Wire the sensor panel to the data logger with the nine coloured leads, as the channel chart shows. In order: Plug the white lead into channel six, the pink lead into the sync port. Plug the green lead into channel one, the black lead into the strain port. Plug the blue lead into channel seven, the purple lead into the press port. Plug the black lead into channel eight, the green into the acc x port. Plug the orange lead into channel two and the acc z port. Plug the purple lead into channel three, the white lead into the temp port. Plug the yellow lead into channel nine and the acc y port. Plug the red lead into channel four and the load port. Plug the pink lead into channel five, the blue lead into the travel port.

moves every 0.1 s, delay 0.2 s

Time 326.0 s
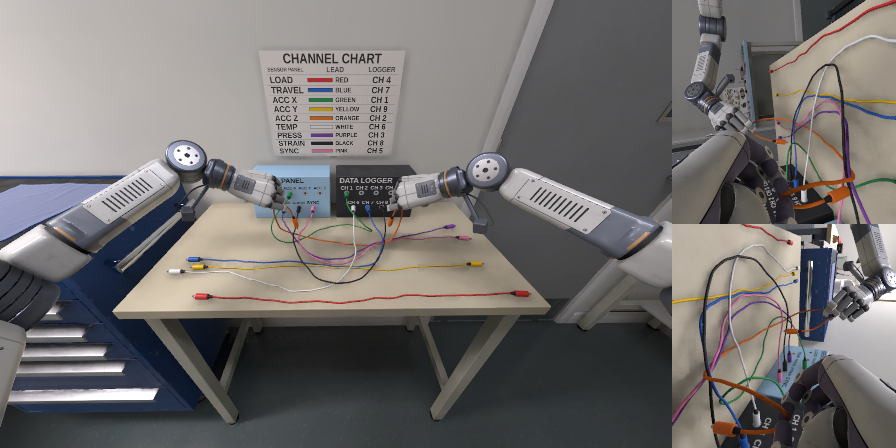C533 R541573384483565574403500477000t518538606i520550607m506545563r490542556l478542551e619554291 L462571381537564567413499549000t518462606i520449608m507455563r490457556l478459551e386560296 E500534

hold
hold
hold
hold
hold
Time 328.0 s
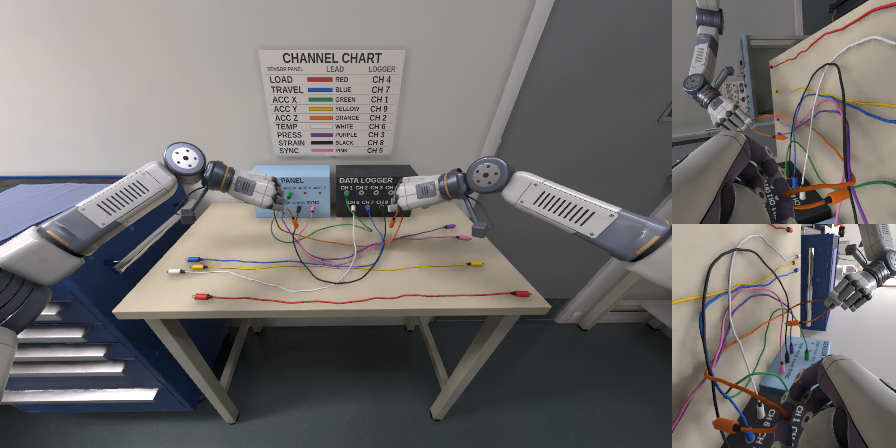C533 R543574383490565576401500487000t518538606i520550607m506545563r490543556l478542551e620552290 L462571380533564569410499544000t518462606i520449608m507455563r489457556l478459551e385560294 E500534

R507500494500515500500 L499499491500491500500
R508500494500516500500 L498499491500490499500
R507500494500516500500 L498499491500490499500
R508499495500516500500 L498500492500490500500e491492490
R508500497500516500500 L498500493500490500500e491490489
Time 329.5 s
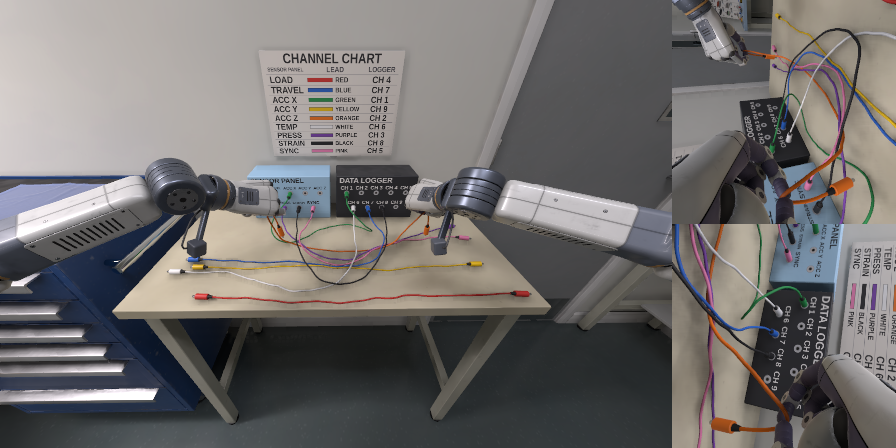C533 R559574378549565559424500565000t517538606i520550608m506545563r490543556l478542551e621544287 L458571371493564576400500491000t518462606i520449608m507455563r489457556l478459551e375551283 E500534

R515505501500520500500 L493500500500484501500
R515506500500519500500 L492500499500483501500
R514506500500519499500 L491500499500483500500
R513507500500518499500e488498511 L491500499500483500500
R510507501500516500500e489498510 L490500499500483500500
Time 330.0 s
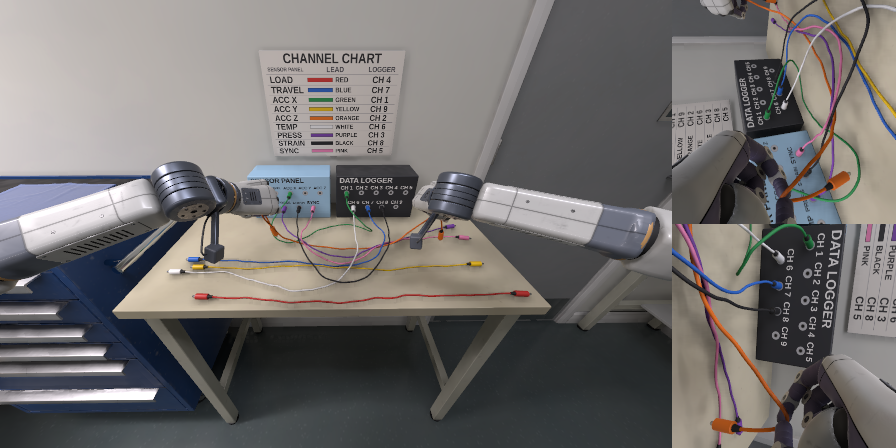C533 R568577378567565536453500588000t517538606i520550607m506545563r490543556l478542551e617544293 L453571371470564571408499462000t518462606i520449608m507455563r489457556l478459551e376551285 E500534

R509508500500515500500e490499509 L490499499500483500500
R507509500500513500500 L491499499500483500500
R504510500500510499500 L491500500500483500500
R501512500500508500500 L489501501500483500500
R496514500500507500500 L487501502500483501500
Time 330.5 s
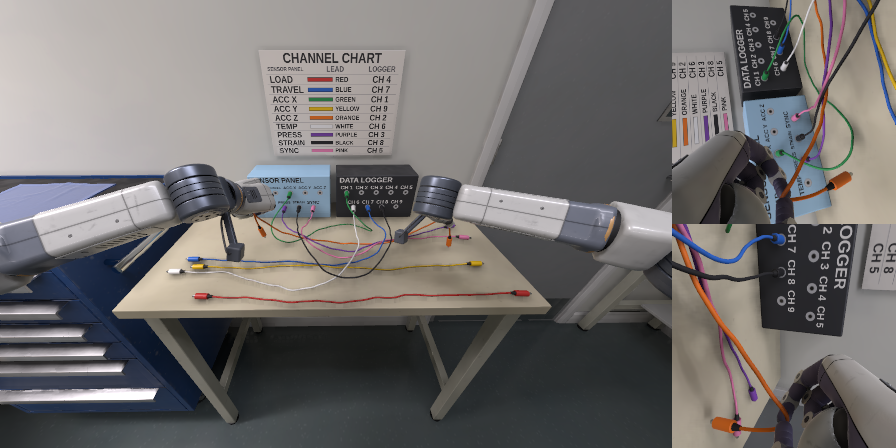C533 R573581377574564518477500597000t517538606i520550607m506545563r490543556l478542551e611544298 L447570370452565559422500437000t517462606i520449608m507455563r489457556l478459551e379550288 E500534

R492518500500506500500 L486502503500482501500
R488522500500505499500 L485503505500481501500i501510494e511496511
R485525499499504500500 L482505507500480500500e511495510
R483524499500503500500 L481506508500480500500
R484520499 L481508509500480500500
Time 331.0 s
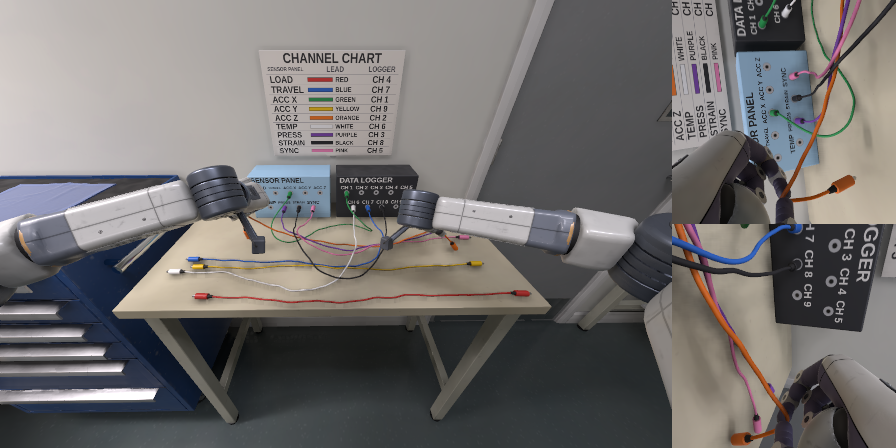C533 R570589377576564510487500599000t517538606i520550607m506545563r490543556l478542551e606547302 L440572371436564542445500417000t517462606i520449608m507455563r489457556l478459551e384549293 E500534

R483518499500500500500 L482509509500481500500
R483516499 L482510509500482501500
R482516499e487505508 L483510509500483501500
R481514500 L485510509500484500500
R481513500 L487511508500486500500
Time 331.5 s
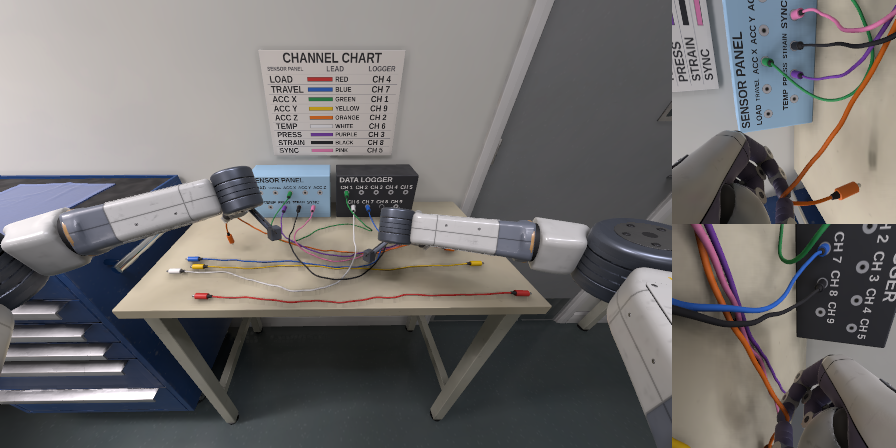C533 R561599376576564508489500599000t517538606i520550607m506545563r490543556l478542551e599552307 L430576374426564519475500403000t517462606i520449608m507455563r489457556l478459551e389549298 E500534

R487508499 L490512505500489500500
R494503500 L494513503500492500500
L499513502501495500500
R500500500 L503515501500497501500
L507519500500498501500
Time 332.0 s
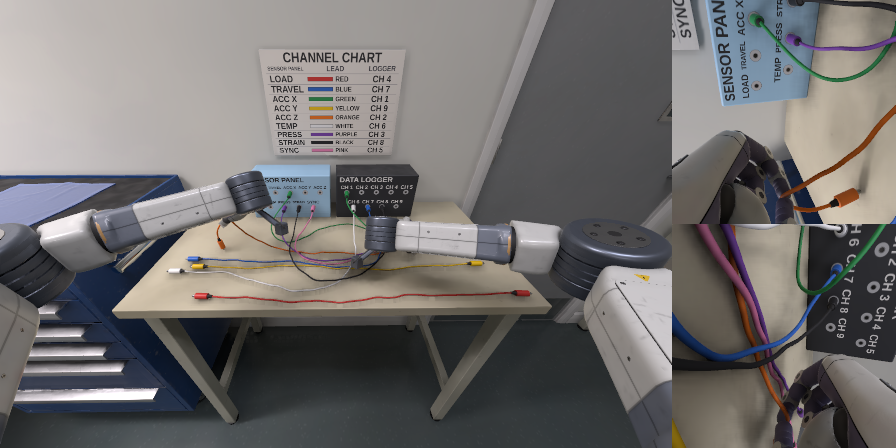C533 R555603376576564508489500599000t517538606i520550607m506545563r490543556l478542551e594554310 L425581377424565504494500400000t517462606i520449608m507455563r489457556l478459551e393551301 E500534

L510522500500498500500
L513523500e510509507
L514522500500499500500e511507507
L515520500
L516518500
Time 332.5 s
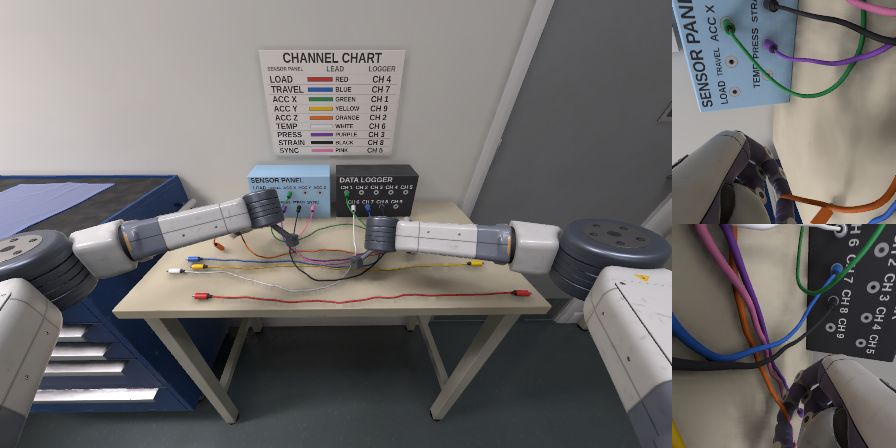C533 R555603376576564508489500599000t517538606i520550607m506545563r490543556l478542551e594554310 L429591377423564502498500400000t517462606i520449608m507455563r489457556l478459551e397556304 E500534

L516516501
L518515500
L520515500
L520513500
L513508501
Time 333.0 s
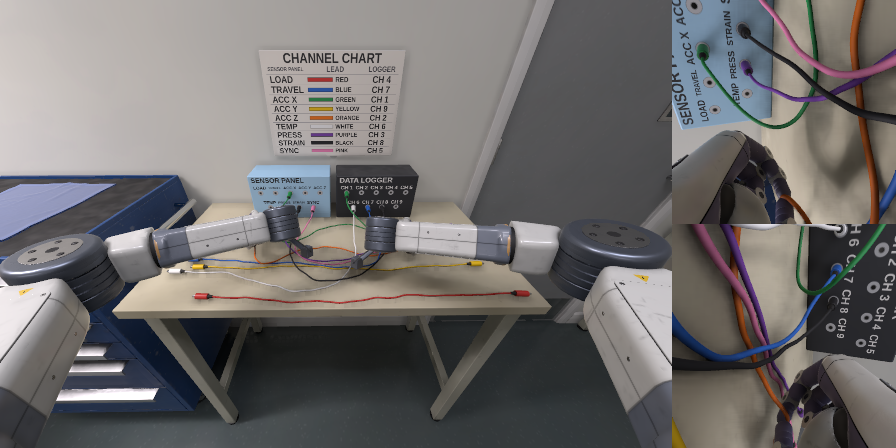C533 R555603376576564508489500599000t517538606i520550607m506545563r490543556l478542551e594554310 L437600377423564501498500400000t517462606i520449608m507455563r489457556l478459551e403560308 E500534

hold
L501500500
hold
hold
L500500500
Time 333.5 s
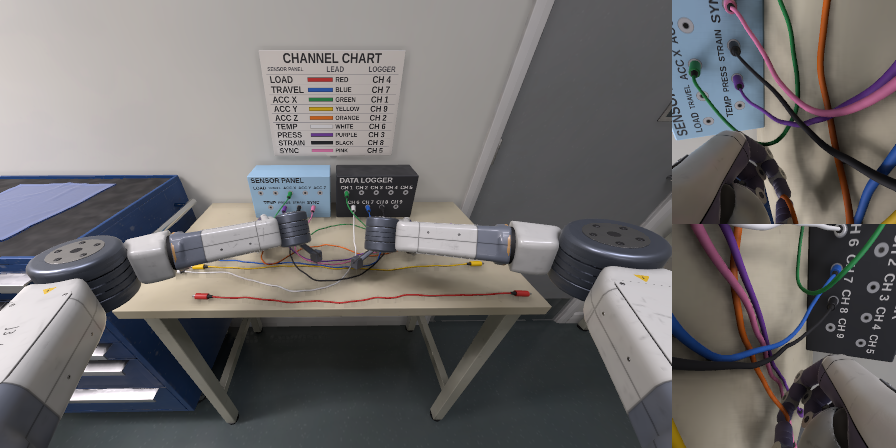C533 R555603376576564508489500599000t517538606i520550607m506545563r490543556l478542551e594554310 L442603377423564501498500400000t517462606i520449608m507455563r489457556l478459551e407562310 E500534

hold
hold
hold
hold
R500501500 L500501500
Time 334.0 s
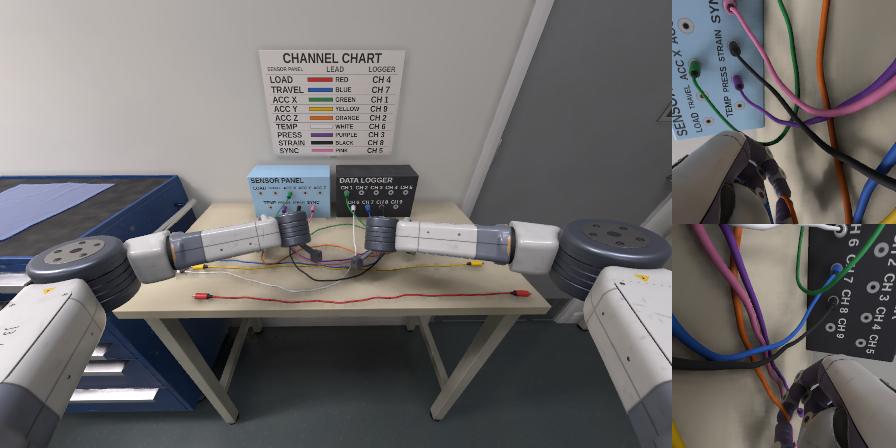C533 R555603376576564508489500599000t517538606i520550607m506545563r490543556l478542551e594554310 L442603377423564501498500400000t517462606i520449608m507455563r489457556l478459551e407562310 E500534

R500502500t501507496i500495496m500500502r500499501l500500501 L500502500t501494496i501505496m500500501r500501501l500500501
Rt501498499i499505499m500500506r500498504l500500503 Lt501501499i499495499m500501506r500502504l500501503
R500502500t501492500i498514500m500498508r500499506l501497506 L500502500t500508500i498487500m500502508r500501506l500501505
Rt501489501i498515500m500499505r500498508l501498504 L500501500t500510501i497485501m500500506r500502508l501502507
Ri498512501m500500502l500499503 Lt500510502i497488501m499500506
